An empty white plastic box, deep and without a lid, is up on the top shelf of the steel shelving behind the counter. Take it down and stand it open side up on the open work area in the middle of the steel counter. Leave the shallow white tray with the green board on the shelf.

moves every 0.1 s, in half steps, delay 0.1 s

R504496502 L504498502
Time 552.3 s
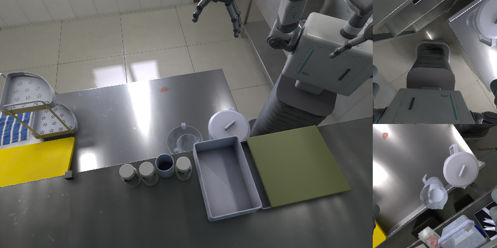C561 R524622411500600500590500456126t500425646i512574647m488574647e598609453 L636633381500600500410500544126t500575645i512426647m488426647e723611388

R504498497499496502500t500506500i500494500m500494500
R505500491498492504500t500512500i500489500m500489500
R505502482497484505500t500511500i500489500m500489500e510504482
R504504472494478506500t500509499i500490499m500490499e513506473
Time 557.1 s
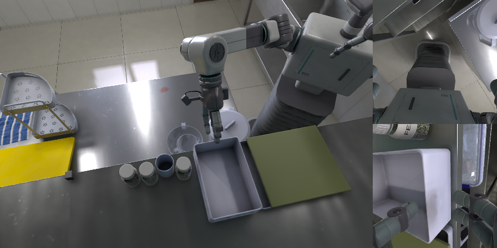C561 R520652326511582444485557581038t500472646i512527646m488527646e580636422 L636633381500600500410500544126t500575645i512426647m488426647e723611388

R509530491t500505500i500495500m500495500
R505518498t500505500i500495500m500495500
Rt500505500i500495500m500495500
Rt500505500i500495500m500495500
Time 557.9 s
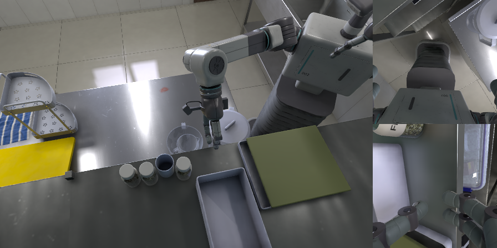C561 R521658324511582444485557580015t500484645i512516647m488516647e584637419 L636633381500600500410500544126t500575645i512426647m488426647e723611388

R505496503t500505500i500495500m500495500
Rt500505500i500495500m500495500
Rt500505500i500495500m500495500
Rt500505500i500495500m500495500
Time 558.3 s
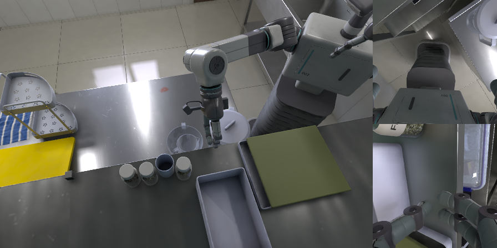C561 R521658324511582444485557580003t500490646i512510647m488510647e584637419 L636633381500600500410500544126t500575645i512426647m488426647e723611388

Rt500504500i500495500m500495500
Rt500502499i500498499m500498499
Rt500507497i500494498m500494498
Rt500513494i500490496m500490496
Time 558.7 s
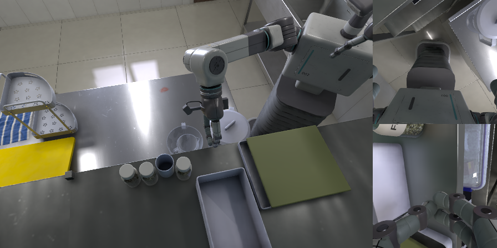C561 R521658324511582444485557580000t500494645i512506646m488506646e584637419 L636633381500600500410500544126t500575645i512426647m488426647e723611388

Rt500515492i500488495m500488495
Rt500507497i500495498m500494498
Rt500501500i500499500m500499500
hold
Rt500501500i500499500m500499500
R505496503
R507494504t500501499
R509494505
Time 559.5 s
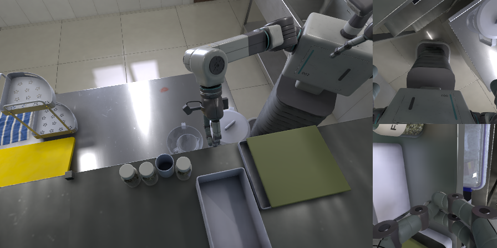C561 R521658324511582444485557580000t500496645i512505647m488505647e584637419 L636633381500600500410500544126t500575645i512426647m488426647e723611388

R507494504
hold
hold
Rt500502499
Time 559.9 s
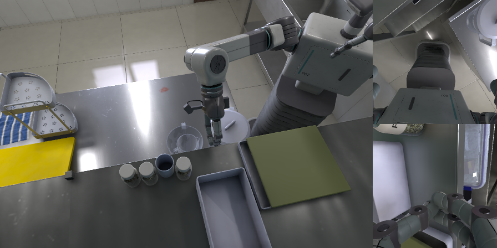C561 R521657324511582444485557580000t500495645i512504647m488504647e585637419 L636633381500600500410500544126t500575645i512426647m488426647e723611388

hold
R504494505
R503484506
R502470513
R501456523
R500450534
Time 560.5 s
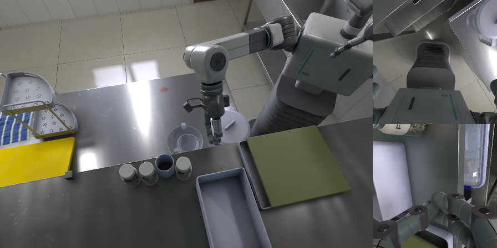C561 R521655325511582444484557580000t500496645i512504647m488504647e583636420 L636633381500600500410500544126t500575645i512426647m488426647e723611388

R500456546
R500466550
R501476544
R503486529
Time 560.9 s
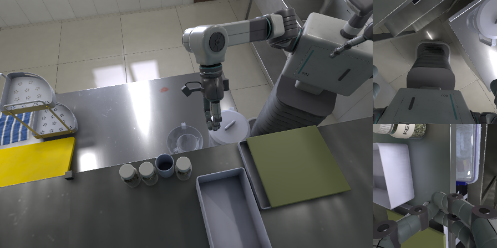C561 R520646333511582444485558580000t500496645i512504647m488504647e585632423 L636633381500600500410500544126t500575645i512426647m488426647e723611388

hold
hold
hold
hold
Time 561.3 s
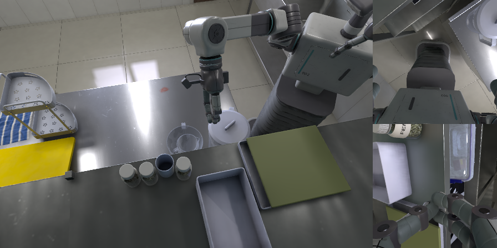C561 R520645336511582444485557580000t500496645i512504647m488504647e586630424 L636633381500600500410500544126t500575645i512426647m488426647e723611388

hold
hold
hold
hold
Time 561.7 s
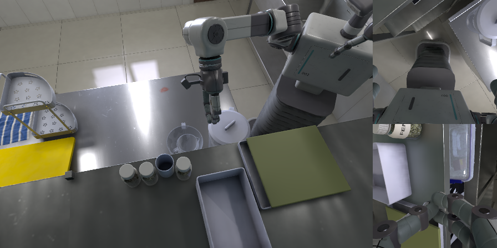C561 R520645336511582444485557580000t500496645i512504647m488504647e586630424 L636633381500600500410500544126t500575645i512426647m488426647e723611388

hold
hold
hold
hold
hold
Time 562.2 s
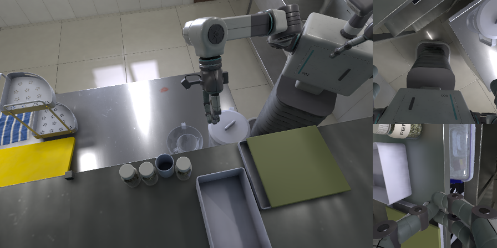C561 R520645336511582444485557580000t500496645i512504647m488504647e586630424 L636633381500600500410500544126t500575645i512426647m488426647e723611388

hold
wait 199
R507496490496500500500
R511494476494500499500t500498500i500502500m500502500
R515494460489500499500t500486502i500514501m500514501
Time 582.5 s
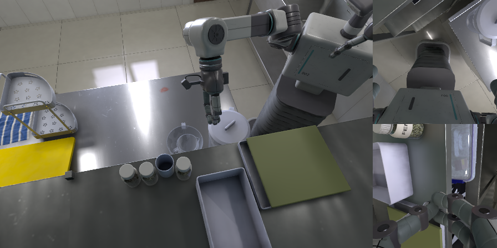C561 R520645335511581442485559579000t500496645i512504647m488504647e586630424 L636633381500600500410500544126t500575645i512426647m488426647e723611388

R516492449488502498500t500477501i500523500m500518500
R519492444486502497500t500476500i500524500m500524500
R519492444483502498500
R520492447483502498500
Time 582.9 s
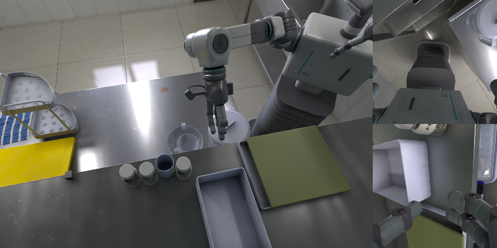C561 R523644324512575435487566574034t500473646i512526647m488524647e584633422 L636633381500600500410500544126t500575645i512426647m488426647e723611388

R520492447483502498500t500497500e492530477
R517492457488502498500
R514496466491502500500
R509496484494502499500
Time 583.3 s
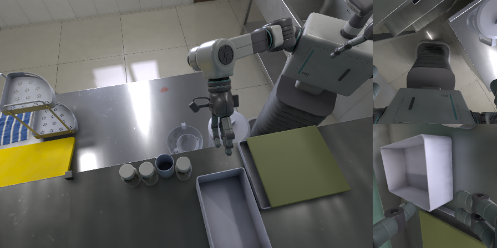C561 R526643313512568428489573567045t500468646i512531647m488531647e583638419 L636633381500600500410500544126t500575645i512426647m488426647e723611388

hold
hold
R504496505
hold
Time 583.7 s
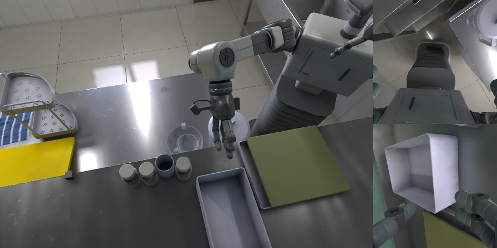C561 R526642311512567427489574566046t500468646i512531647m488531647e583639418 L636633381500600500410500544126t500575645i512426647m488426647e723611388

hold
hold
hold
hold
R504498505
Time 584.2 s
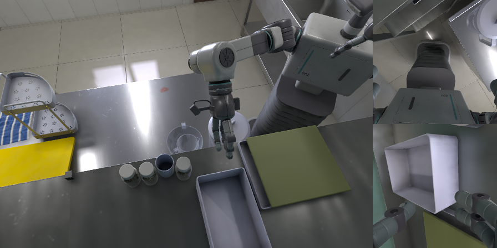C561 R526643311512567427489574566046t500468646i512531647m488531647e583639418 L636633381500600500410500544126t500575645i512426647m488426647e723611388

hold
hold
hold
R506506494t500505500i500495500m500495500
R507518483
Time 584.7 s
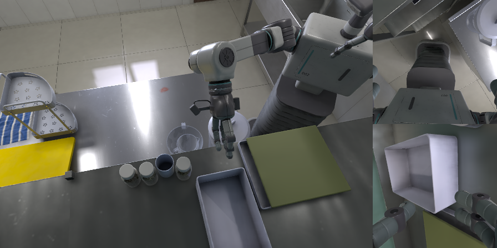C561 R526643311512567427489574566046t500468646i512531647m488531647e583639418 L636633381500600500410500544126t500575645i512426647m488426647e723611388

R507534470t500505500i500495500m500495500
R509544462t500505500i500495500m500495500
R510546465t500505500i500495500m500495500
R508540473t500505500i500495500m500495500
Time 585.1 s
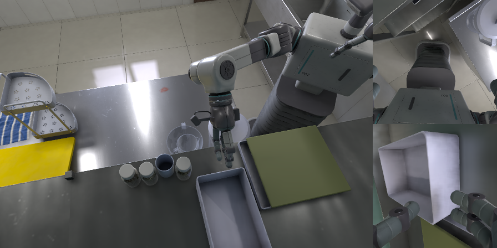C561 R526649305512567427489574566034t500474646i512526647m488526647e580644416 L636633381500600500410500544126t500575645i512426647m488426647e723611388

R510534482t500505500i500495500m500495500
R507524490t500505500i500495500m500495500e503520486
R507512499t500505500i500495500m500495500e500516487
R505504503t500505500i500495500m500495500
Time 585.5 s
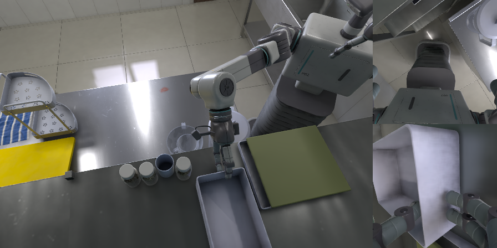C561 R527657300512567427489574566022t500480645i512520647m488520647e581647413 L636633381500600500410500544126t500575645i512426647m488426647e723611388

Rt500501500i500495500m500499500
Ri500495500
Rt500505499i500497499m500496499
Rt500512496i500493497m500492497
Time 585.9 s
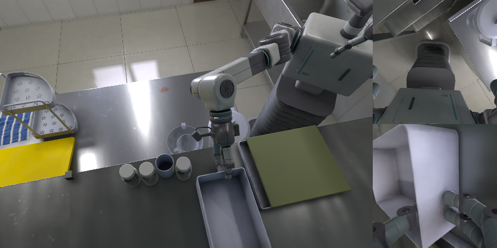C561 R527658300512567427489574566018t500481646i512516647m488517647e582648412 L636633381500600500410500544126t500575645i512426647m488426647e723611388

Rt500517493i500489495m500488496
Rt500516493i500488495m500487495
Ri500489496
Rt500508497i500491497m500492497
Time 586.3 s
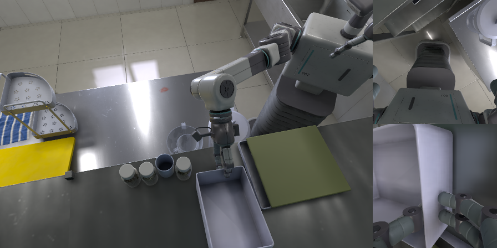C561 R527658300512567427489574566002t500491643i512511645m488510645e582648412 L636633381500600500410500544126t500575645i512426647m488426647e723611388

hold
Rt500509496
Rt500510496i500492497m500492498
hold
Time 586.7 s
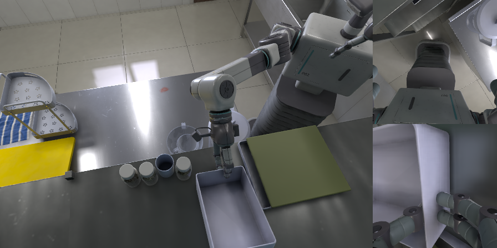C561 R527658300512567427489574566001t500491643i512509645m488509644e582648412 L636633381500600500410500544126t500575645i512426647m488426647e723611388

hold
hold
R505488507t500511495i500491497m500492497
R507476513
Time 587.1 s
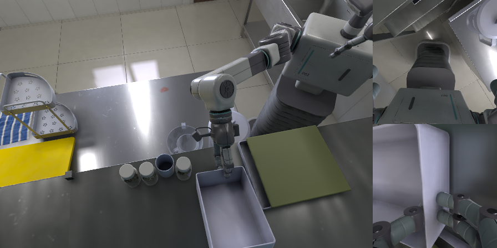C561 R527658300512567427489574566001t500491644i512509645m488509645e582648412 L636633381500600500410500544126t500575645i512426647m488426647e723611388

R509458521
R512448529
R513448539
R516456545
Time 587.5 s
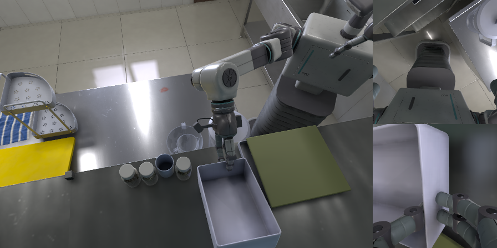C561 R528650304512567427489574566001t500491644i512509645m488509645e582645414 L636633381500600500410500544126t500575645i512426647m488426647e723611388

R516468538
R514478528
R508490515
hold
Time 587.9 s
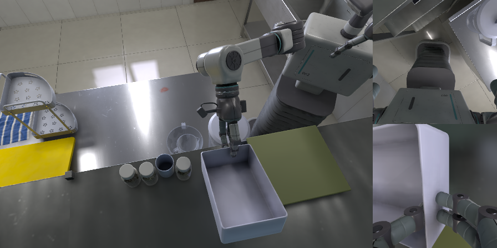C561 R531644311512567427489574566001t500491644i512509645m488509645e590638415 L636633381500600500410500544126t500575645i512426647m488426647e723611388

hold
hold
hold
hold
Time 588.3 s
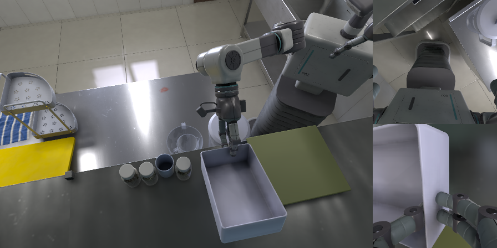C561 R530644311512567427489574566001t500491644i512509645m488509645e591638415 L636633380500600500410500544126t500575645i512426647m488426647e723611388

R505494503
hold
R504496502
hold
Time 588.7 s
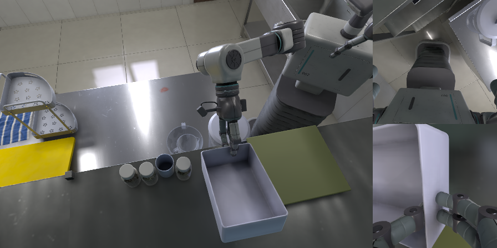C561 R530644311512567427489574566001t500491644i512509645m488509645e591637415 L636633381500600500410500544126t500575645i512426647m488426647e723611388

hold
hold
R501494519
R499492536
R493488560500502500500
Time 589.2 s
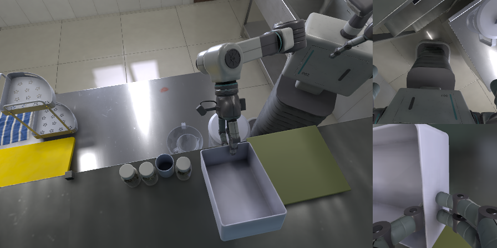C561 R530644313512567427489574566001t500491644i512509645m488509645e592637416 L636633380500600500410500544126t500575645i512426647m488426647e723611388

R489484580500504500500
R485482599500504500500
R483482607500504500500
R481482610501504498500e526464532
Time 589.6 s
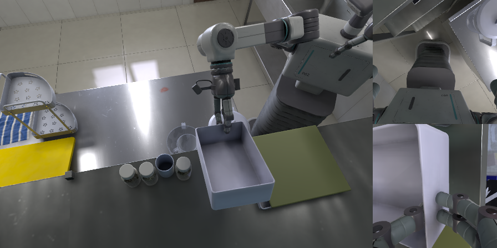C561 R527641330510567426491574566001t500491644i512509645m488509645e600630419 L636633381500600500410500544126t500575645i512426647m488426647e723611388

R480484609503506499500e518466535
R480484608
R481486610503504499500
R480488609503506499500
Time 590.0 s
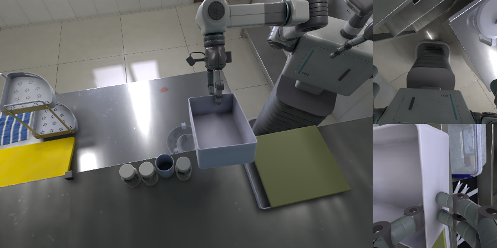C561 R522639352508568427494574567001t500491644i512508645m488509645e606623426 L636633381500600500410500544126t500575645i512426647m488426647e723611388

R479494607503508499500
R479504607503512499500i500491496m500491496
R476516603503514499500
R474528599504518497500
